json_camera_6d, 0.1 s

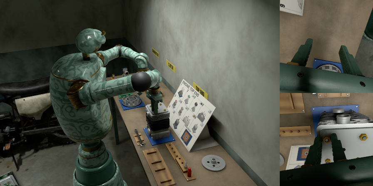R 87 101 1501, 6 89 45, -44 -39 81, 20. L 39 -22 1758, 12 96 26, -96 18 -20, 56. Base. Camera 976, -6 -89 -45
{"right": {"position": [0.087, 0.101, 1.501], "rotation": [-0.896, 0.245, -0.370, -0.440, -0.385, 0.811], "gripper": 0.020}, "left": {"position": [0.039, -0.022, 1.758], "rotation": [0.238, 0.227, -0.944, -0.963, 0.179, -0.200], "gripper": 0.056}, "base": [0.000, 0.000, 0.000]}

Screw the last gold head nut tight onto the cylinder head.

{"right": {"position": [0.087, 0.102, 1.500], "rotation": [-0.998, 0.035, 0.061, 0.038, -0.456, 0.889], "gripper": 0.008}, "left": {"position": [0.039, -0.022, 1.758], "rotation": [0.238, 0.227, -0.944, -0.963, 0.179, -0.200], "gripper": 0.056}, "base": [0.000, 0.000, 0.000]}
